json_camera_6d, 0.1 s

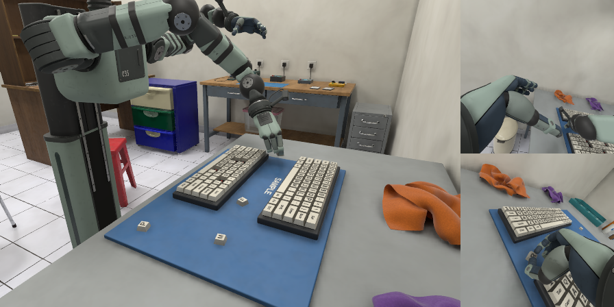R 134 0 744, 33 87 36, 4 37 -93, 5, tips 15 25 91, 15 49 92, 6 37 60, -8 34 53. L 62 -408 927, 1 73 -68, -100 7 6, 81, tips 13 10 103, 18 -89 104, 3 -89 105, -11 -90 102. Base. Camera 311, 0 -93 -37
{"right": {"position": [0.134, 0.000, 0.744], "rotation": [0.944, -0.319, -0.088, 0.038, 0.367, -0.929], "gripper": 0.005, "thumb": [0.015, 0.025, 0.091], "index": [0.015, 0.049, 0.092], "middle": [0.006, 0.037, 0.060], "ring": [-0.008, 0.034, 0.053]}, "left": {"position": [0.062, -0.408, 0.927], "rotation": [-0.096, -0.679, -0.727, -0.995, 0.073, 0.063], "gripper": 0.081, "thumb": [0.013, 0.010, 0.103], "index": [0.018, -0.089, 0.104], "middle": [0.003, -0.089, 0.105], "ring": [-0.011, -0.090, 0.102]}, "base": [0.000, 0.000, 0.000]}

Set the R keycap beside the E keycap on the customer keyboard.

{"right": {"position": [0.115, -0.020, 0.727], "rotation": [0.943, -0.284, -0.171, -0.058, 0.366, -0.929], "gripper": 0.003, "thumb": [0.015, 0.026, 0.090], "index": [0.015, 0.047, 0.091], "middle": [0.005, 0.037, 0.061], "ring": [-0.008, 0.034, 0.053]}, "left": {"position": [0.062, -0.408, 0.927], "rotation": [-0.098, -0.679, -0.728, -0.995, 0.075, 0.064], "gripper": 0.081, "thumb": [0.013, 0.010, 0.103], "index": [0.018, -0.089, 0.104], "middle": [0.003, -0.089, 0.105], "ring": [-0.011, -0.090, 0.102]}, "base": [0.000, 0.000, 0.000]}
